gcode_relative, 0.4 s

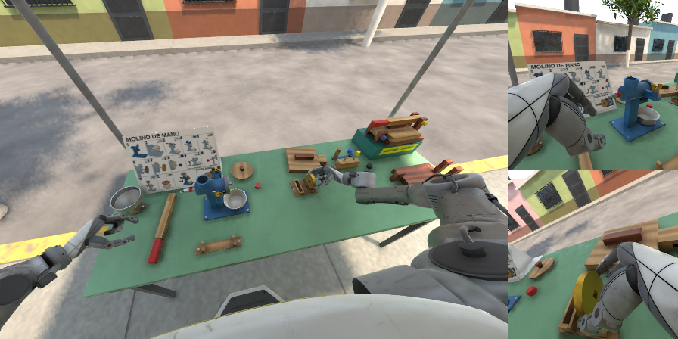R 596 -415 61, 2 87 -50, 100 -5 -5, 48, tips 11 7 134, 16 95 136, 7 47 74, -11 44 65. L 423 333 212, 17 -67 -72, -93 13 -34, 20, tips 14 -25 134, 17 -76 135, 7 -47 80, -10 -43 71. Base. Head -12 49. Camera 131 -17 758, 64 -13 -75, -20 -98 0

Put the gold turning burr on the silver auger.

T1 G91 G1 X-2.7 Y42.8 Z41.0 A0.0 B0.0 C0.0 S33.4
T1 M100 (middle) 0.0 0.1 -4.7
T1 M100 (ring) 0.0 1.3 -2.9
T2 G91 G1 X-0.4 Y-0.2 Z0.3 A0.0 B0.0 C0.0 S19.9
